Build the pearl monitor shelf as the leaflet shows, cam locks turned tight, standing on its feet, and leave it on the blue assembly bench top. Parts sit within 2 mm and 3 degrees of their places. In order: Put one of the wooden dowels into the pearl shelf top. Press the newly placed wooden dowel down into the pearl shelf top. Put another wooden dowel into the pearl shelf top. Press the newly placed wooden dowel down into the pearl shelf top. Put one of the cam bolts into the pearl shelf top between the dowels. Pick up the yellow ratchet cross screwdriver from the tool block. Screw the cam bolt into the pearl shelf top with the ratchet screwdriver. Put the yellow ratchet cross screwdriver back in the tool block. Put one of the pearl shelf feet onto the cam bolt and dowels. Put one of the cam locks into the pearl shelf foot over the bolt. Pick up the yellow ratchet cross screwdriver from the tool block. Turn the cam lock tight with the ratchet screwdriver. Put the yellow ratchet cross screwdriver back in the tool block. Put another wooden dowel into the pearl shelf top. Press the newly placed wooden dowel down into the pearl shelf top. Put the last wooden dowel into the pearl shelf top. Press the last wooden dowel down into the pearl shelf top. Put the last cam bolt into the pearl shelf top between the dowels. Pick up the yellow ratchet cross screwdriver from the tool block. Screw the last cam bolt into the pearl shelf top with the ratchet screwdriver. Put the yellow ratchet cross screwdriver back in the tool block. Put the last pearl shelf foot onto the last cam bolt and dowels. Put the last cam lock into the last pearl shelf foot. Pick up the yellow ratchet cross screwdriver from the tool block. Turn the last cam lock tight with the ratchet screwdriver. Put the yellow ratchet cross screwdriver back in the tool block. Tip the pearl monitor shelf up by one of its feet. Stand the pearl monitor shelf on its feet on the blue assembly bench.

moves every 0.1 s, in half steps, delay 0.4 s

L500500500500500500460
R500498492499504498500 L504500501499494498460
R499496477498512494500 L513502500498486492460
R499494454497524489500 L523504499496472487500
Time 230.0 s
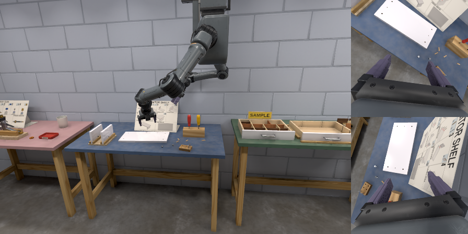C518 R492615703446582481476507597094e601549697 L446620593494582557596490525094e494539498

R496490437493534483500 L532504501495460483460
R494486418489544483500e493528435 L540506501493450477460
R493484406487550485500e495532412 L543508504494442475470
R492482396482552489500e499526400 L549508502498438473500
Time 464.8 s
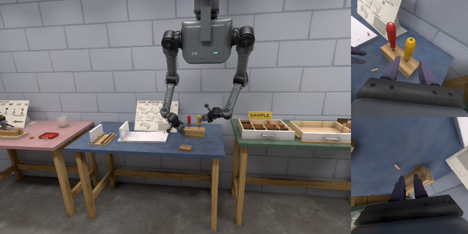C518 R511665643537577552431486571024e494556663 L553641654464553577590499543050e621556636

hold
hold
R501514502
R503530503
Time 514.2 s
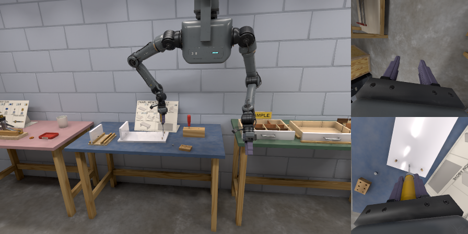C518 R468646663500600500451500587027e422514659 L605652523493586450509550586050e639558621

R501510502501408502500
R498510499502408499500
R499510498502408501500
R500510500501408502500
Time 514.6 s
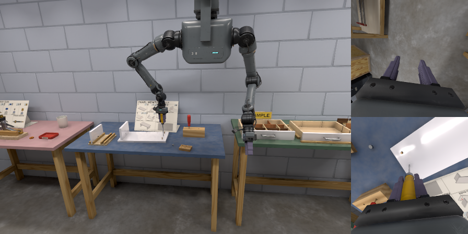C518 R468646663500600500407500536027e421515656 L605652523493586450509550586050e639558621

R499510498501408502500
R497510497502436499500
R498510499502508499500
R500510500501552502500
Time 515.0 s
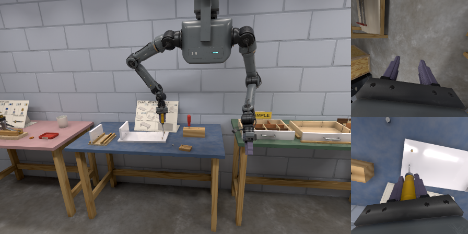C518 R468646663500600500405500468027e421516654 L605652523493586450509550586050e639558621

R501510502499538502500
hold
hold
hold
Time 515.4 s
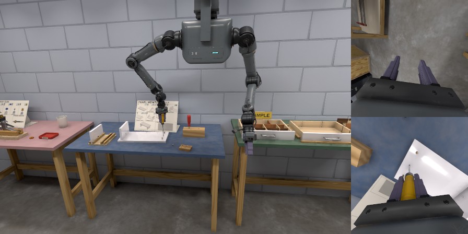C518 R467646662500600500414500449027e420516653 L605652523493586450509550586050e639558621

R499510498502514501500
R498510499502542499500
R498510501500566500500
R500510500501572502500
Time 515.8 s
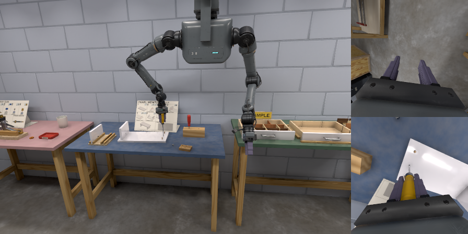C518 R468646663500600499410500457027e420516654 L605652523493586450509550586050e639558621

R499510498502574501500
R499510498502576501500
R500510500501576502500
R500510500501574502500
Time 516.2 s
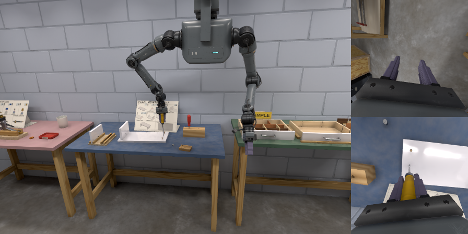C518 R468646663500600499401500489027e420515654 L605652523493586450509550586050e639558621

R500510500501574502500
R502510501501574502500
R502510501501576502500
R500510500502576499500
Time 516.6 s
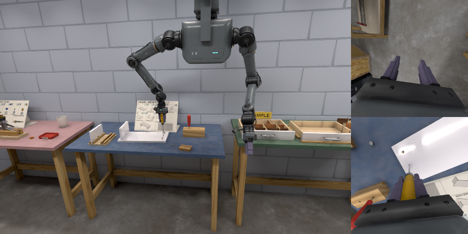C518 R468646663500600500410500543027e421515656 L605652523493586450509550586050e639558621

R500510500502574499500
R500510500502574499500
R502510499502576501500
R502512499502576501500
